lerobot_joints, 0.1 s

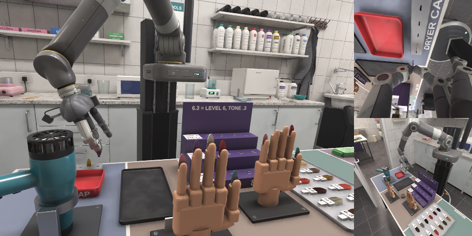R joints 37 60 -34 101 37 70 68, 337 -382 95, 12 37 -92, -97 22 -4, 0, tips 0 -11 175, 30 101 174, 0 9 177, -30 104 173. Torso joints 896. Camera 998 -436 342, -86 45 -22, 45 89 5
{"j1.pos": 36.8, "j2.pos": 59.6, "j3.pos": -34.1, "j4.pos": 101.1, "j5.pos": 36.6, "j6.pos": 70.4, "j7.pos": 68.1, "grip.pos": 0, "thumb_x.pos": 0.0, "thumb_y.pos": -10.9, "thumb_z.pos": 175.1, "index_x.pos": 30.3, "index_y.pos": 100.9, "index_z.pos": 174.1, "middle_x.pos": 0.0, "middle_y.pos": 8.8, "middle_z.pos": 177.3, "ring_x.pos": -30.3, "ring_y.pos": 103.6, "ring_z.pos": 172.5, "t1.pos": 896.3}

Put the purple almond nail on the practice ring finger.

{"j1.pos": 33.0, "j2.pos": 53.2, "j3.pos": -32.5, "j4.pos": 109.3, "j5.pos": 45.9, "j6.pos": 62.4, "j7.pos": 65.3, "grip.pos": 0, "thumb_x.pos": 0.0, "thumb_y.pos": 6.4, "thumb_z.pos": 166.7, "index_x.pos": 30.3, "index_y.pos": 100.7, "index_z.pos": 174.2, "middle_x.pos": 0.0, "middle_y.pos": -17.6, "middle_z.pos": 162.8, "ring_x.pos": -30.3, "ring_y.pos": 100.0, "ring_z.pos": 173.9, "t1.pos": 896.4}
